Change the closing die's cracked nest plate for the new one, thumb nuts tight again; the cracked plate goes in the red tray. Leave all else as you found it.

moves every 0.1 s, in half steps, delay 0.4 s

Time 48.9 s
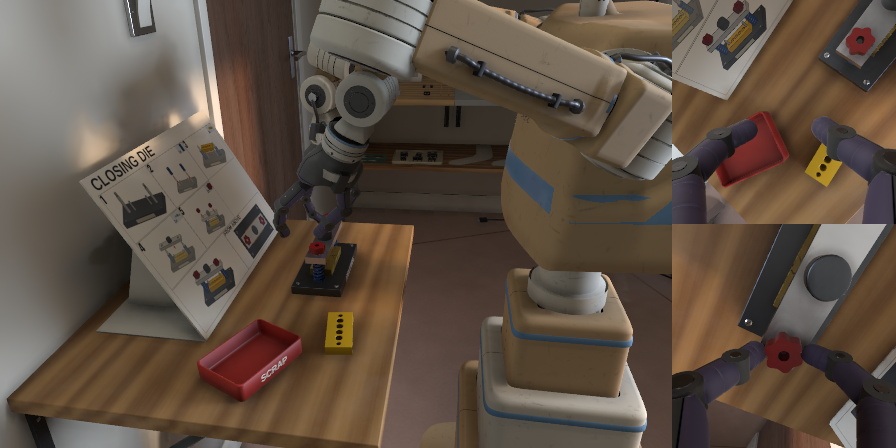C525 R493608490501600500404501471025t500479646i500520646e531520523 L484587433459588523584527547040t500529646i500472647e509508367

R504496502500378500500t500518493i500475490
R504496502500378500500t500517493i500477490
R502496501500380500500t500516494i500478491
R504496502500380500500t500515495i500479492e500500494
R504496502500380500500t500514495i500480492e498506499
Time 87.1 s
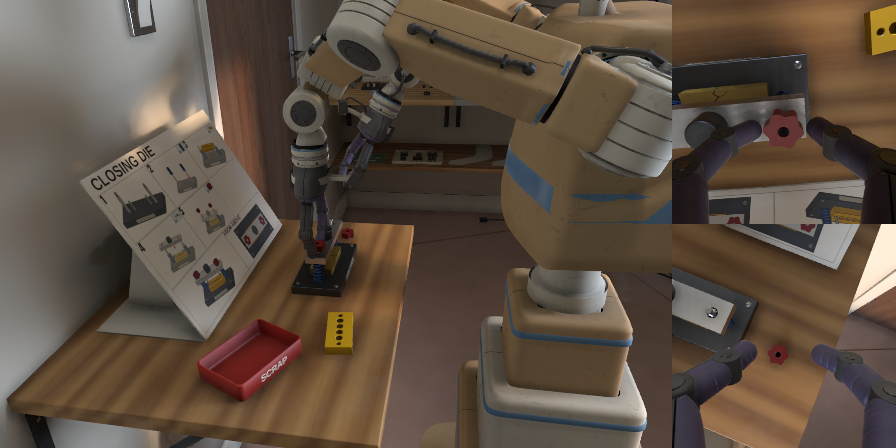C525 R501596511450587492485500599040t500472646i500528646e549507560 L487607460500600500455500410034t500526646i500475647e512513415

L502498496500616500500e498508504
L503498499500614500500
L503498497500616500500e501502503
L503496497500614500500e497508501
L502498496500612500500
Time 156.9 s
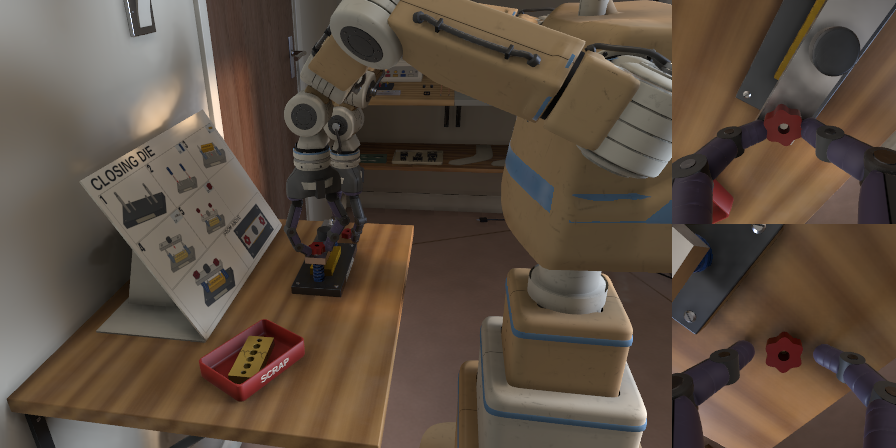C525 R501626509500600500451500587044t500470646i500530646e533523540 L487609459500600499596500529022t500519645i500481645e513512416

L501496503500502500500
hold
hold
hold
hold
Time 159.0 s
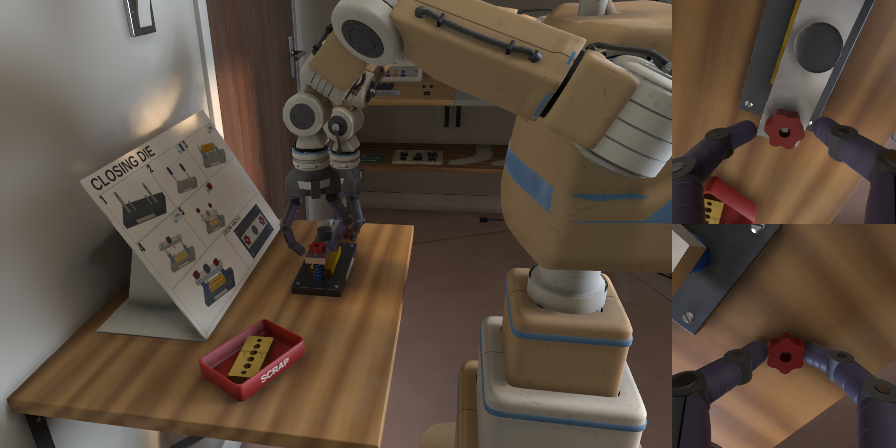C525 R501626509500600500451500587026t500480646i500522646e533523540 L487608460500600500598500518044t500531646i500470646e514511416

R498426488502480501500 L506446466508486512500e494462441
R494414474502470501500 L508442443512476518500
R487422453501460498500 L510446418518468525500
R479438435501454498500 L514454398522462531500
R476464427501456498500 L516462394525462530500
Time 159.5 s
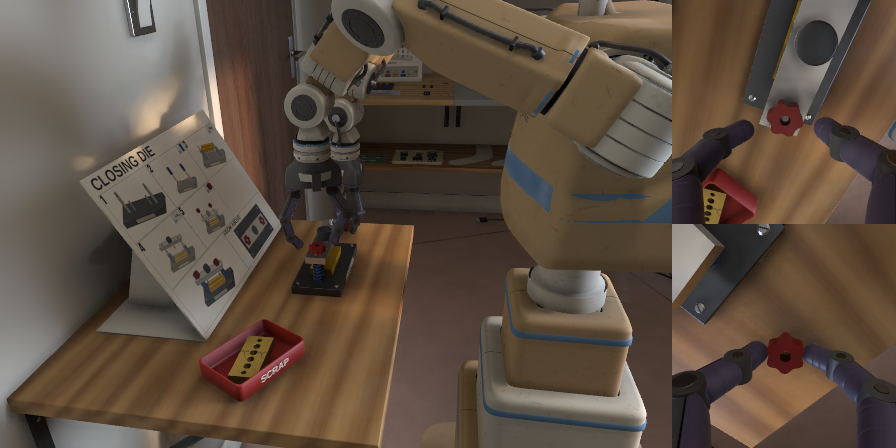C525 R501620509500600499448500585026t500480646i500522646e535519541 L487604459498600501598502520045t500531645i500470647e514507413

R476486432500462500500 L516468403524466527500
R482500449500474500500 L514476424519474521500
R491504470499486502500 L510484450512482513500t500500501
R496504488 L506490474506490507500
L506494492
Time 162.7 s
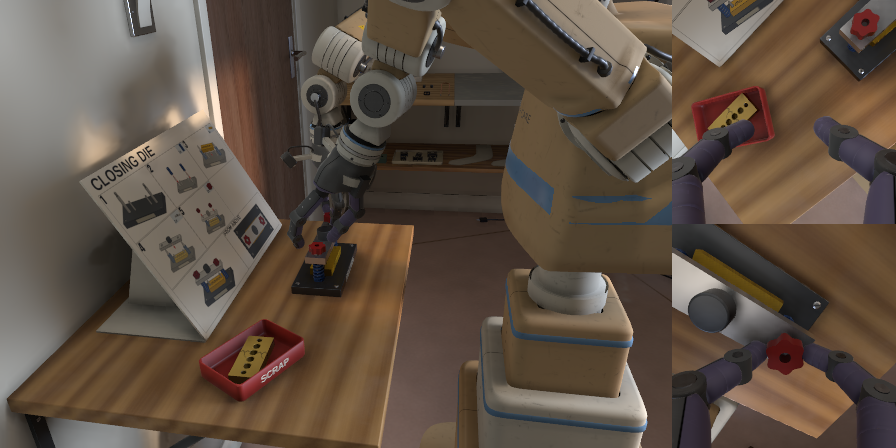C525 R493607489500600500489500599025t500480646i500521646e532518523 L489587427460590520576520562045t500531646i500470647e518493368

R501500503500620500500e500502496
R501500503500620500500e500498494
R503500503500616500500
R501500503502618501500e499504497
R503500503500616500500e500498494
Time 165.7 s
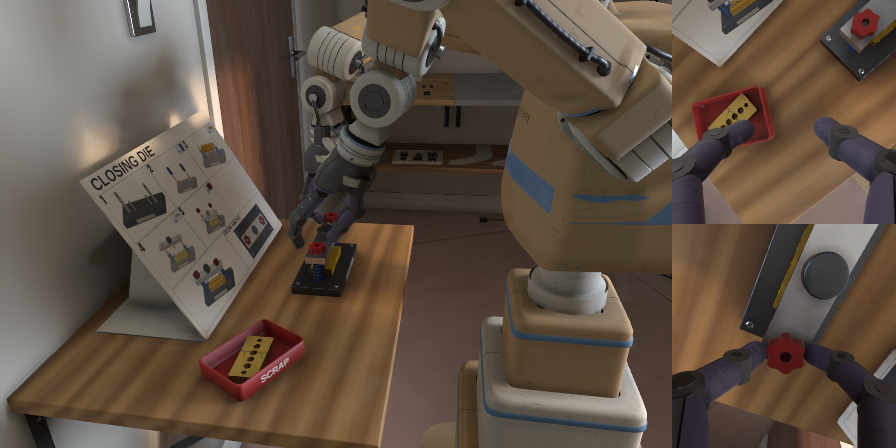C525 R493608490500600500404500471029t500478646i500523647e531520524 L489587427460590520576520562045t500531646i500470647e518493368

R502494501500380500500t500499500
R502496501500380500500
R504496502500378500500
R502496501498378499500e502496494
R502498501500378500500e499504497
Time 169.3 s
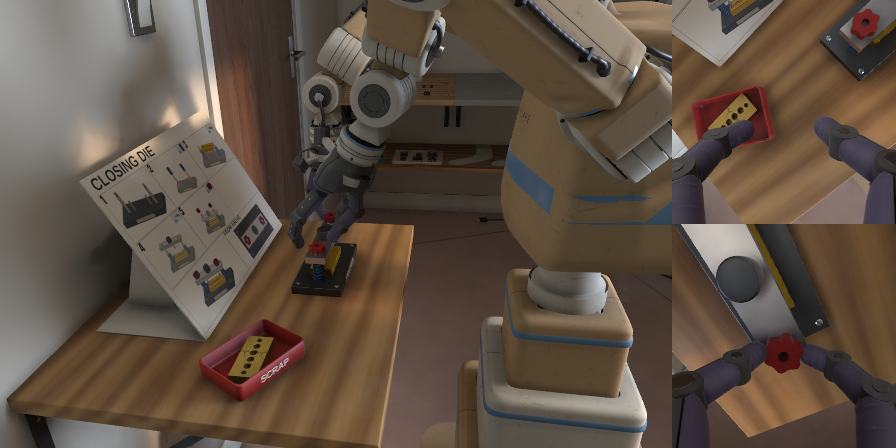C525 R493607490500600500427500568024t500479645i500520646e535510519 L489587427460590520576520562045t500531646i500470647e518493368

R502496501500618500500t500513495i500481493
R504498502500616500500t500512496i500482494
R504498502500616500500i500483494
R502496501500618500500t500511496i500484494e495520502
R502498501500616500500t500510496e499504493
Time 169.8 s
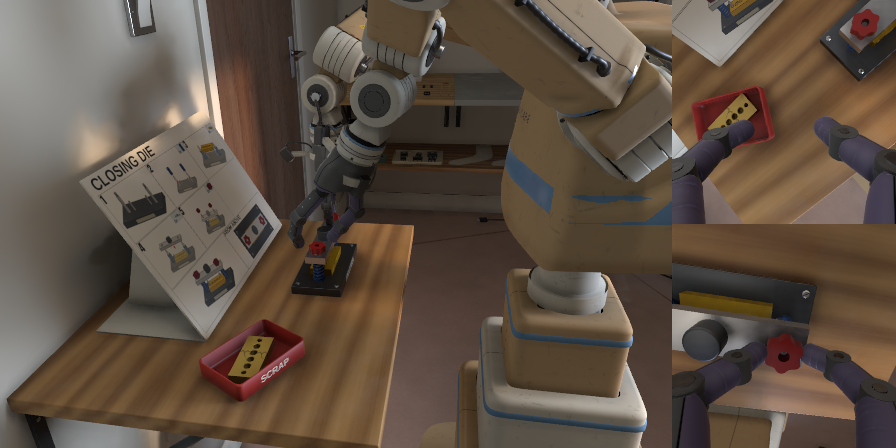C525 R493607490500600500530500596024t500480646i500520646e532516523 L489587427460590520576520562045t500531646i500470647e518493368

R504498502500614500500t500510497i500485495
R504496502500616500500t500509497e499504497
R502498501500618500500t500510496i500484494e500502496
R502498501500616500500e500498494
R502496501500616500500
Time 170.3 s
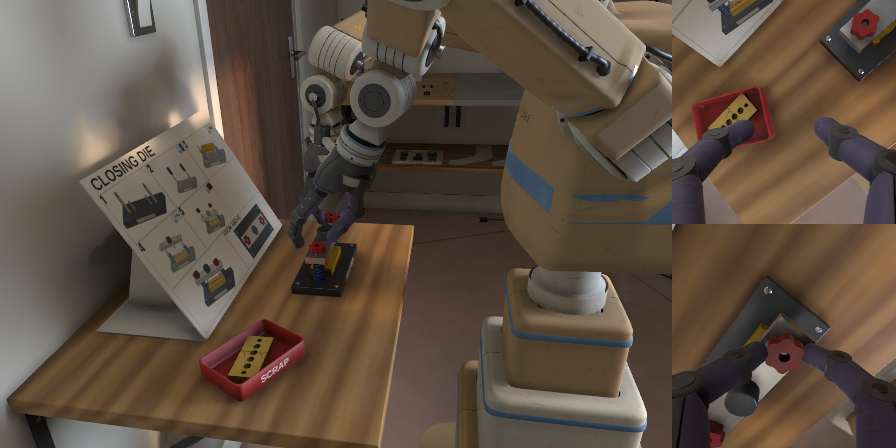C525 R493607490500600500595500533024t500480646i500520646e532520524 L489587427460589520576520562045t500531646i500470647e518493368

R502496501500616500500e499504497
R502498501500616500500t500512496i500482493e500496494
R502496501502616501500i500481493e501494492
R502496501500616500500t500513495i500480492e500502496
R502498501500618500500e499506497
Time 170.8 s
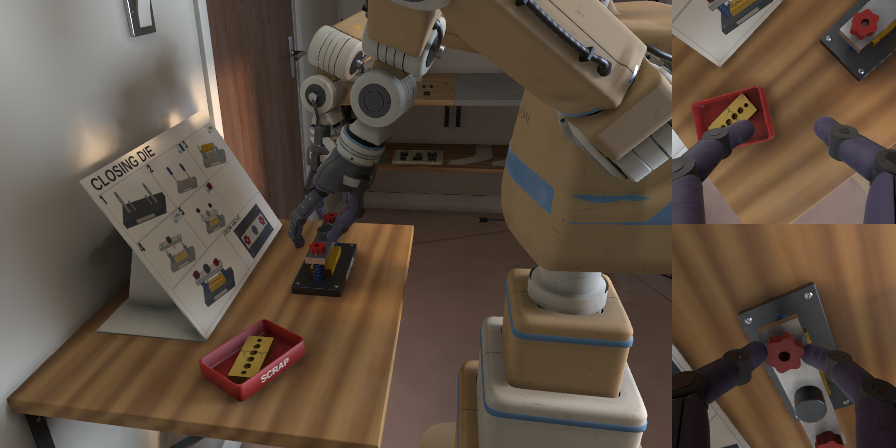C525 R493608490500600500567500426024t500480645i500520646e531520524 L489587427460590520576520562045t500531646i500470647e518493368

R501498503500618500500t500513496i500481493e501498498
R501496503500616500500
R501496503500616500500e499504497
R503498503500618500500e500500500
R503498503502616501500t500512496i500484494
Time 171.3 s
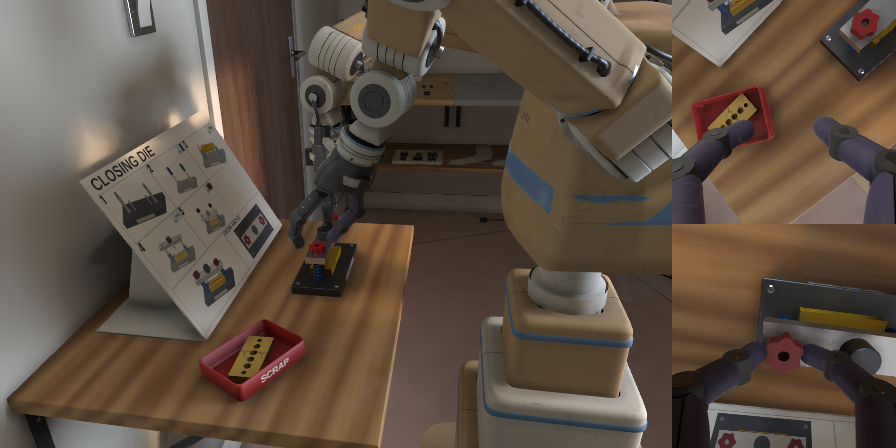C525 R493608490500600500468500405024t500479646i500520646e532520523 L489587427460590520576520562045t500531646i500470647e518493368

R503496503502608501500t500511496i500485495e499504497
R504498502499568502500t500510497i500486496
R504498502499526502500t500509497i500487496
Ri500488496
Rt500508497
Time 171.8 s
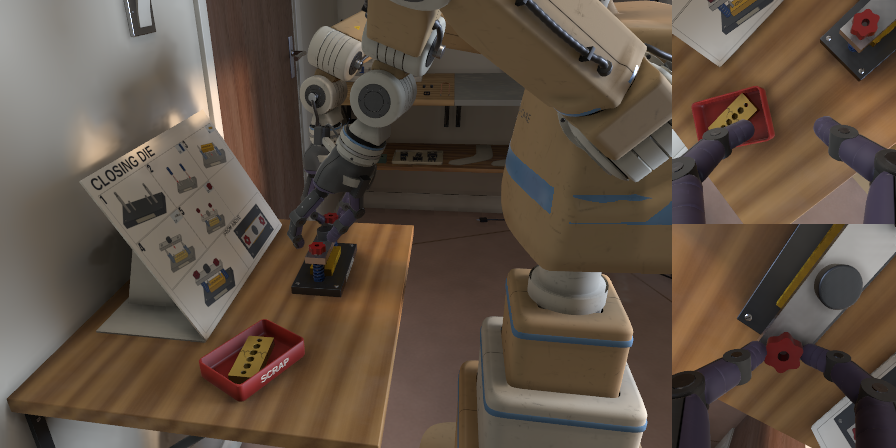C525 R493608490501600500402501479024t500479646i500520646e531521523 L489587427460590520576520562045t500531646i500470647e518493368

Rt500506498i500492497
R501496503500496500500t500502499i500497499
R503496503500490500500t500499500i500501500
R504498502500474500500t500497500i500503500
R504498502500450500500t500496500i500505500
R502498501500420500500e505482489
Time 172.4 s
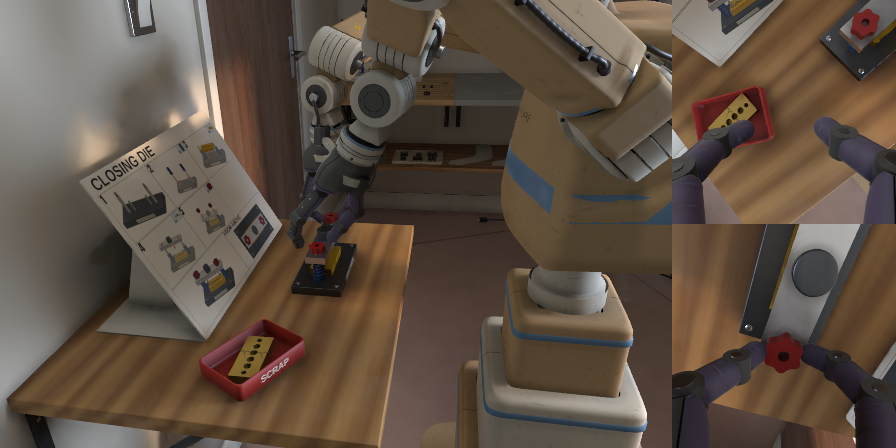C525 R493608489500600500400500491025t500479646i500520646e531520524 L489587427460590520576520562045t500531646i500470647e518493368

R504496502500398500500
R504496502500388500500
R504498502500386500500
R502498501498384499500
R502496501498386499500
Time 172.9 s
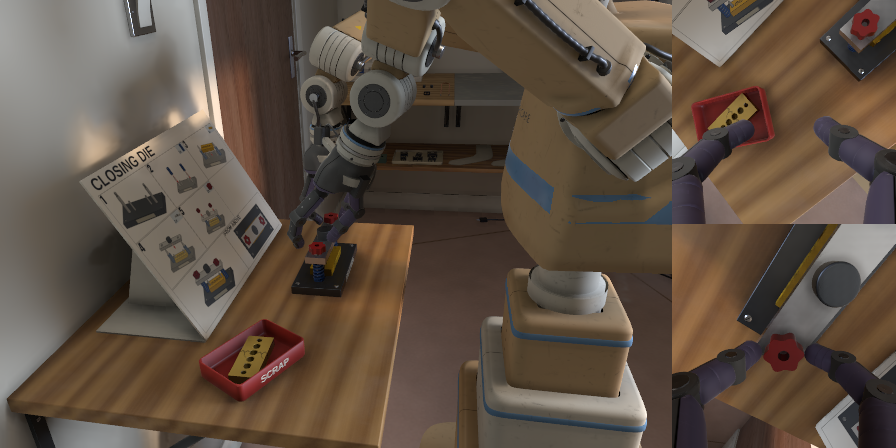C525 R493608490500600500410500456033t500474646i500524646e532518523 L489587427460590520576520562045t500531646i500470647e518493368

R503496503500386500500e503492493
R504498502500386500500
R504498502500386500500e499504497
R502496501499386502500e497508501
R502498501499384502500e497508501
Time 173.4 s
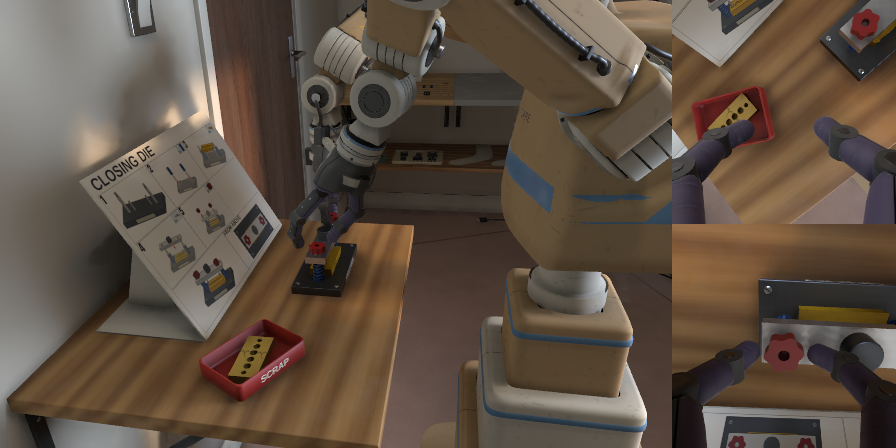C525 R493608489500600500491500400035t500474646i500526646e533513521 L489587427460590520576520562045t500531646i500470647e518493368

R504498502500384500500e499504497
R504498502500386500500
R504498502500384500500e500500496
R504496502500386500500e498504499
R504498502500386500500e497508501
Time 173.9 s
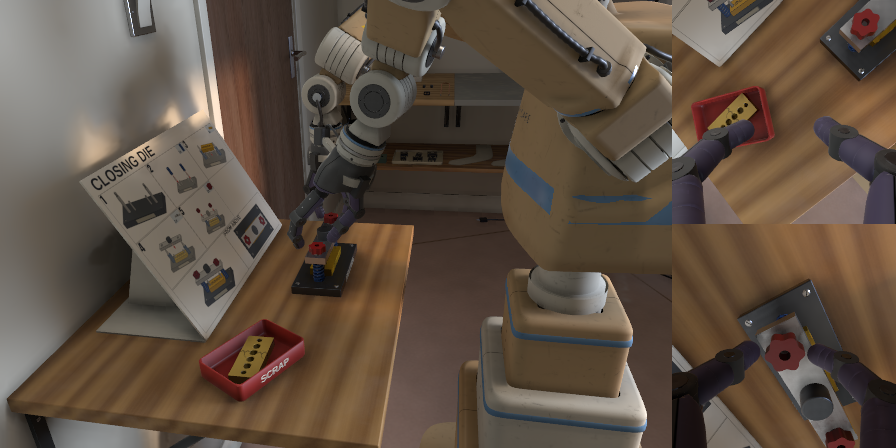C525 R493608490500600500587500450035t500474646i500526646e534513521 L489587427460590520576520562045t500531646i500470647e518493368

R501498503500384500500e498506499
R501498503500384500500
R502496501500386500500e502498496
R504496500499386502500e498506504
R504498502498386499500e498508506
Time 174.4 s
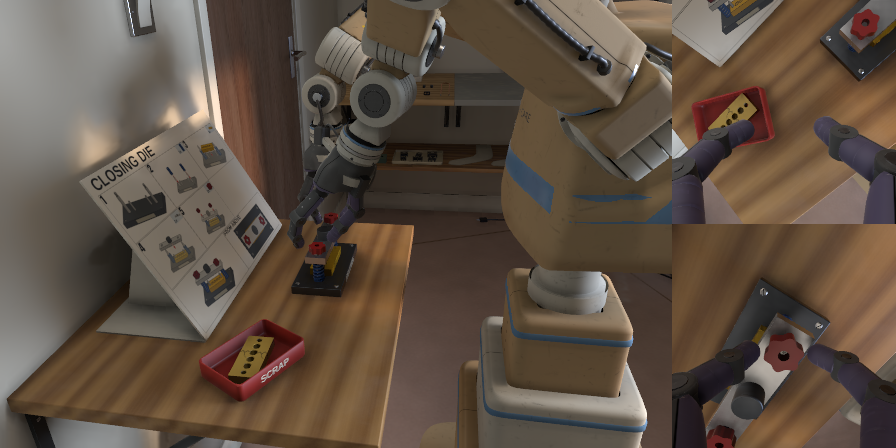C525 R493608490500600500586500551035t500474646i500526646e534513520 L489587427460590520576520562045t500531646i500470647e518493368

R503498503500386500500e498506499
R502498501500384500500
R502498501500394500500e499504497
R504496502500430500500
R504498502500472500500
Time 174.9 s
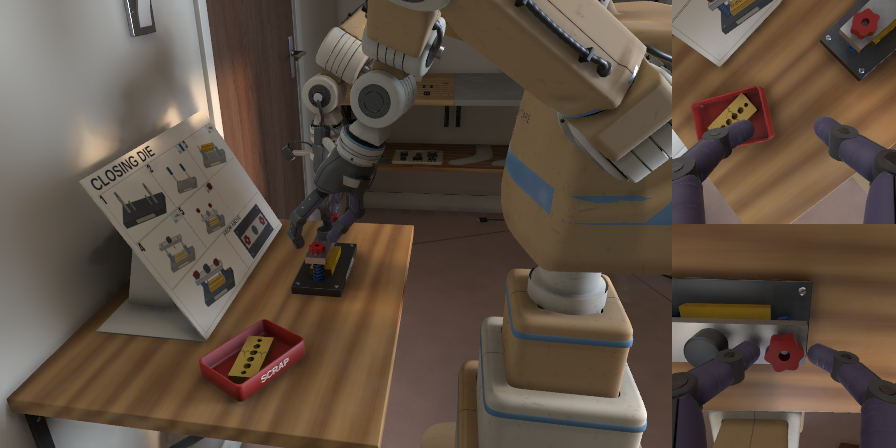C525 R493607490500600500500500600035t500474646i500526646e534512520 L489587427460590520576520562045t500531646i500470647e518493368

hold
hold
Rt500505500i500495500
hold
Rt500505500
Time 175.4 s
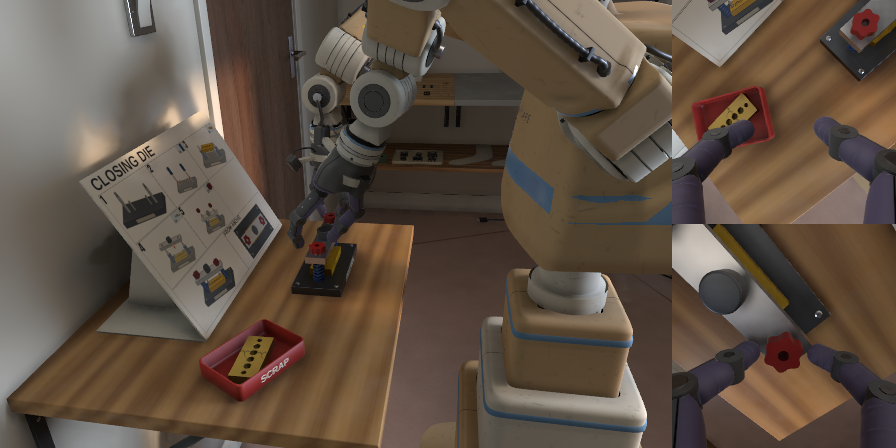C525 R493607490500600500442500581035t500474646i500526646e534512520 L489587427460590520576520562045t500531646i500470647e518493368

Rt500504499i500495499
Rt500512496i500483494
Rt500520491i500471487
R503498503500508500500
R503496503500548500500t500519493i500474489
R503496503499592502500t500517494i500476490
R501496503499616502500t500516494i500477491
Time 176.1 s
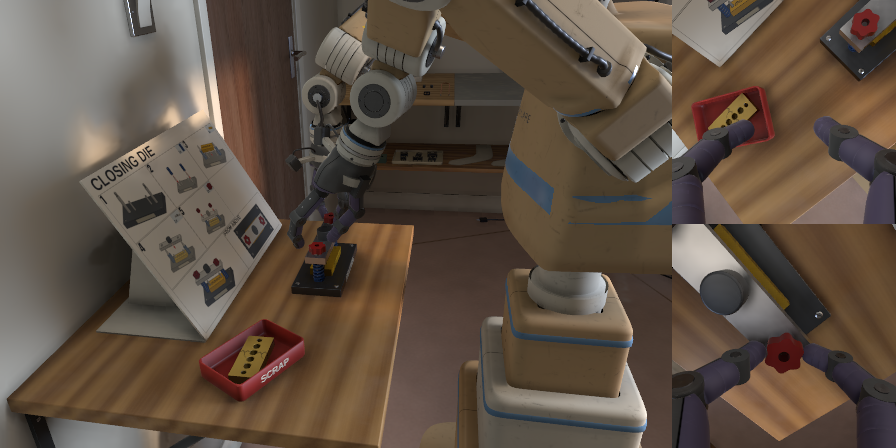C525 R493608489500600500442500582024t500479646i500520646e534512520 L489587427460590520576520562045t500531646i500470647e518493368

R503496503500622500500t500515494i500479491
R504498502500620500500t500514495i500481493
R504498502500622500500t500513495i500482493
R504496502500620500500t500513496i500483494e496514498
R504496502500620500500t500512496e499504493
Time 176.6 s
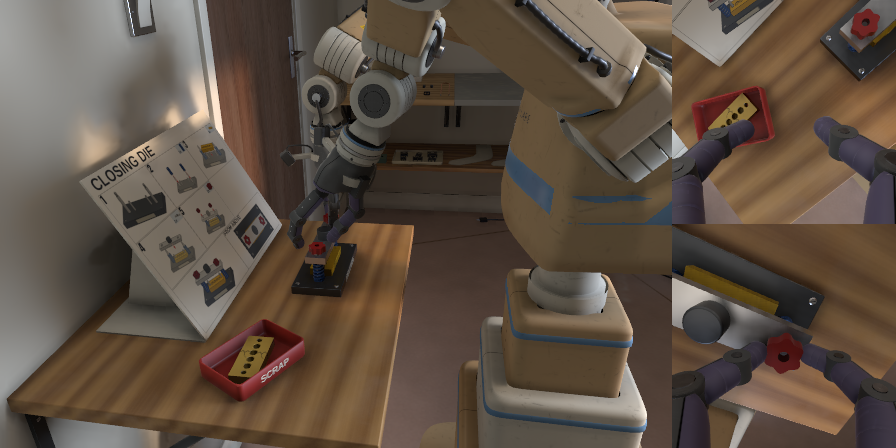C525 R493608490500600500504500600023t500480646i500519646e532517523 L489587427460590520576520562045t500531646i500470647e518493368

R504498502500618500500i500484494e499504497
R504498502500620500500t500511496e499504497
R502498501500622500500i500486495e500498494
R502496501500620500500t500510497e500498494
R502496501500620500500
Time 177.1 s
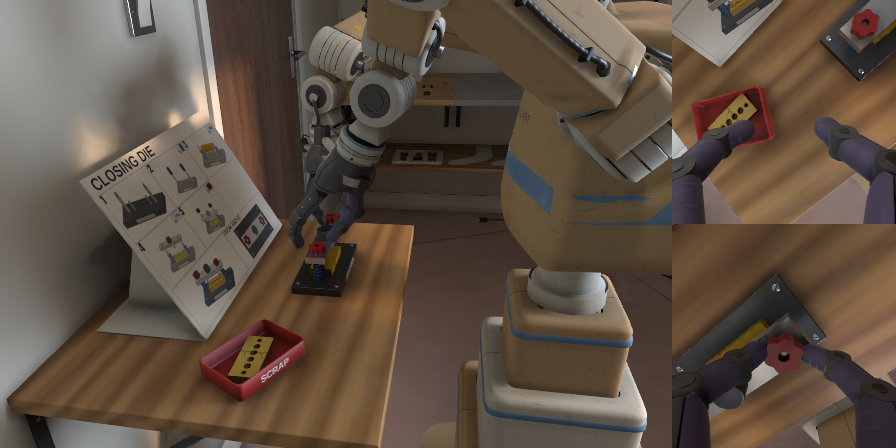C525 R493608490500600500590500543024t500479646i500520646e531520524 L489587427460589520576520562045t500531646i500470647e518493368

R504498502500622500500i500485495e498508499
R504498502500620500500e500498494
R502496501500622500500e501494492
R502498501500622500500t500509497i500486496e500502496
R502498501500622500500i500487496e499504497
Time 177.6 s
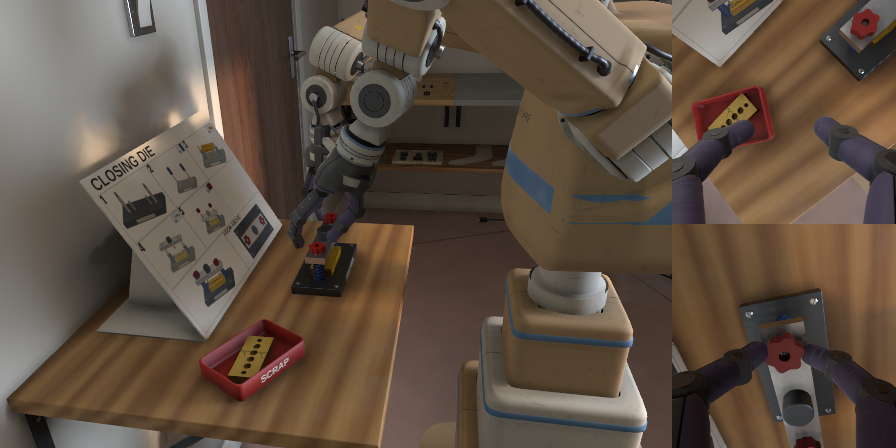C525 R493608490500600500580500440024t500480646i500520646e531520524 L489587427460590520576520562045t500531646i500470647e518493368

R502498501500620500500t500508497e499504497
R502498501500620500500i500488496e499504497
R502498501500620500500e499504502
R503498503500622500500e500500500
R503498503500620500500t500510497i500488496
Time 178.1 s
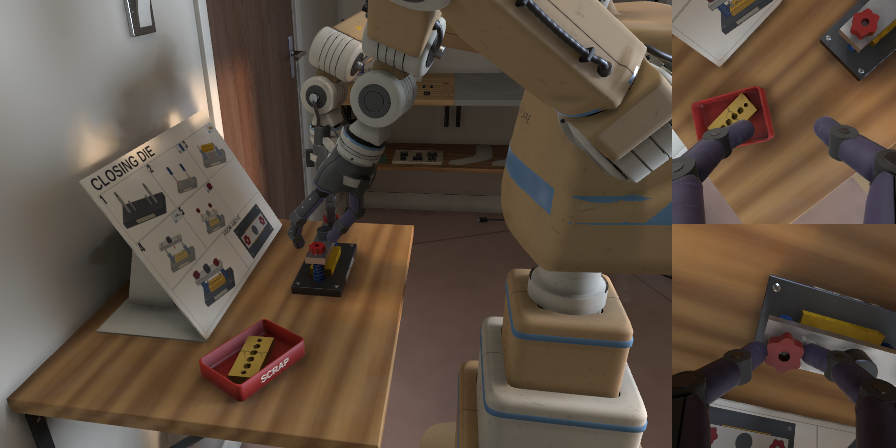C525 R493608490500600500482500402024t500480646i500520646e531520523 L489587427460589520576520562045t500531646i500470647e518493368

R504496502500614500500i500486495e498508499
R501498503500572500500t500511496
hold
R504496502499506502500
hold
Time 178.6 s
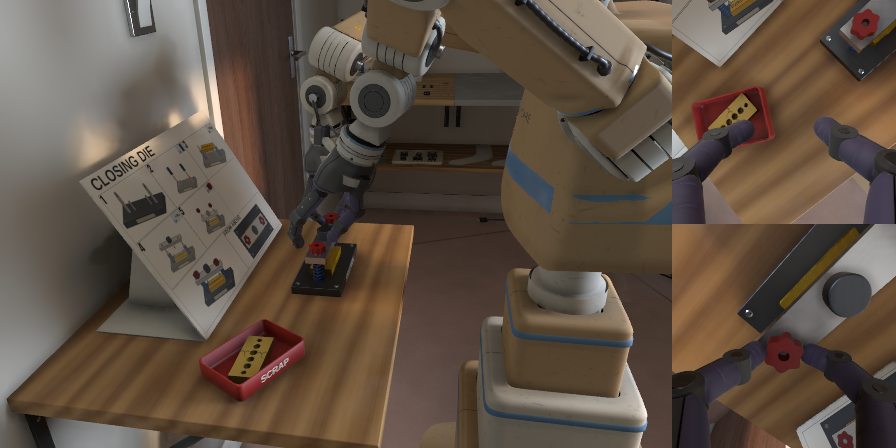C525 R493608489500600500409500460024t500479646i500520646e531520524 L489587427460589520576520562045t500531646i500470647e518493368

hold
R502498501500496500500t500508497i500489496
R501496503500490500500t500503499i500496499
R503496503500472500500t500499500i500501500
R504498502500450500500t500497500i500503500
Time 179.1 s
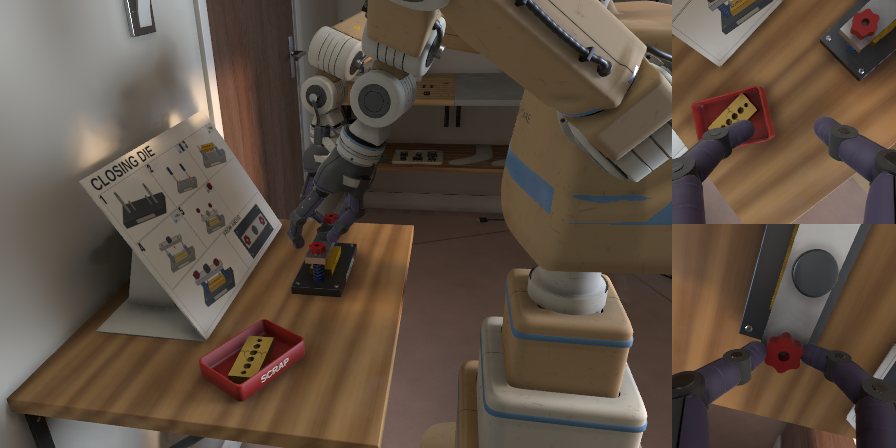C525 R493608489500600500400500491024t500479646i500520646e531521524 L489587427460590520576520562045t500531646i500470647e518493368

R504498502500420500500t500496500i500504500e505482489
R504498502500400500500
R504496502500390500500
R502496501500384500500
R502498501500384500500i500501500e508478486
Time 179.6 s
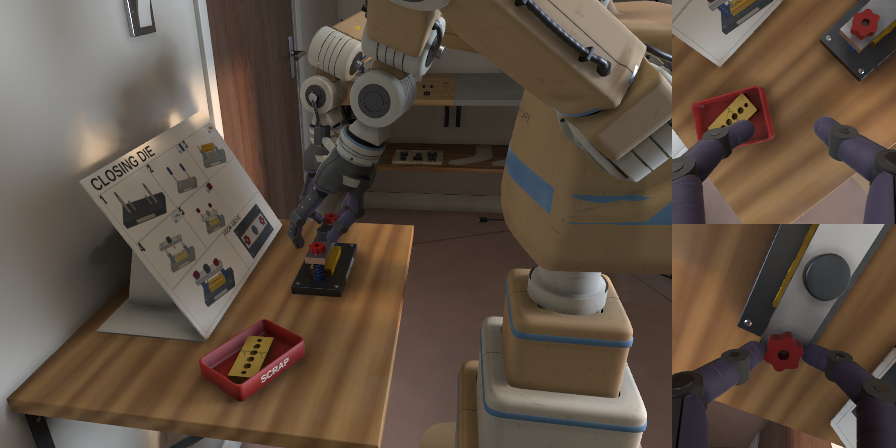C525 R493608490500600500404500471028t500477646i500521646e531520524 L489587427460590520576520562045t500531646i500470647e518493368

R504498502500384500500i500501500
R504498502500386500500e504490495
R504496502498386499500e498504499
R502498501498384499500i500501500e497508501
R502498501500384500500e499504497
